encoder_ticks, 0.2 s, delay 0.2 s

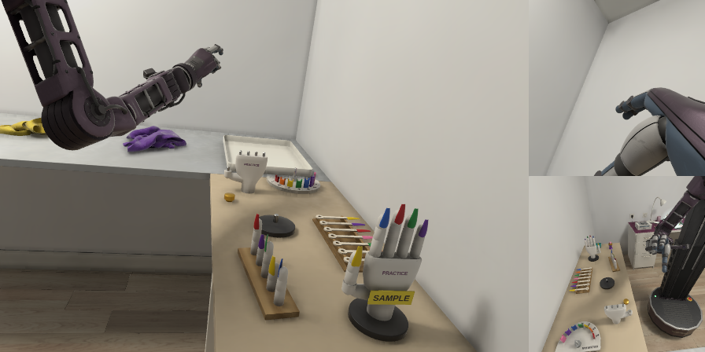R joints -18 23 22 114 93 15 -48, 451 -403 344, 95 -16 -28, 20 -39 90, 81, tips 13 -11 103, 20 89 104, 5 90 105, -8 34 56, -18 32 50. Torso joints 813. Base. Camera -592 -642 424, 94 5 -33, 9 -99 12
1839,2314,2294,3350,3109,2218,1502,81,13,-11,103,20,89,104,5,90,105,-8,34,56,-18,32,50,813,0,0,2048

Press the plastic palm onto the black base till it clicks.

1977,2430,2319,3165,2889,1820,1499,81,13,-10,103,20,89,104,5,90,105,-9,34,56,-18,32,51,813,0,0,2048
